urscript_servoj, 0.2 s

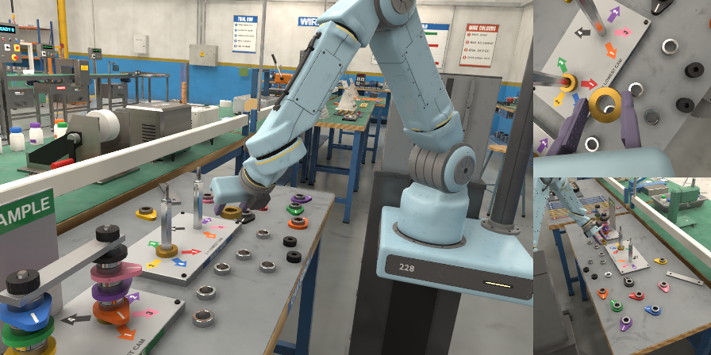R joints 44 33 3 114 -73 62 -59, 317 -392 124, -46 -45 -77, -70 72 0, 43. Torso joints 496. Camera 1038 -144 404, -93 -26 -27, -28 96 6
servoj([0.7672, 0.5840, 0.0565, 1.9943, -1.2731, 1.0786, -1.0222])
rq_move(104)
set_torso([0.496])

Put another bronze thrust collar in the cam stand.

servoj([0.8547, 0.5258, 0.0267, 1.9767, -1.2758, 1.0325, -1.1587])
rq_move(143)
